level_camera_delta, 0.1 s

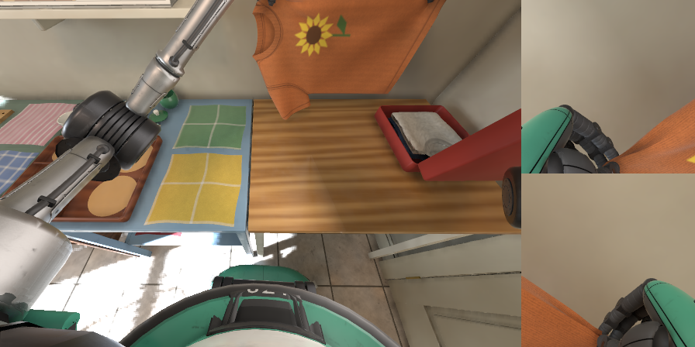R 384 111 543, 13 82 55, 8 -57 82, 0, tips 16 47 122, 18 61 126, 3 56 125, -12 51 122, -28 53 109. L 23 112 540, 0 82 57, -1 57 -82, 0, tips 16 -46 122, 20 -61 126, 4 -59 125, -12 -54 122, -28 -56 109. Base. Head 3 49. Camera 1266, -1 84 55, 100 1 0

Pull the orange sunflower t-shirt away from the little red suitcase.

R500500504500500500501t504525486i501478491m502491496r500500500l500500500 L499499504t504476486i500520492m500509496r500499500l500500500 B497500500 E500500
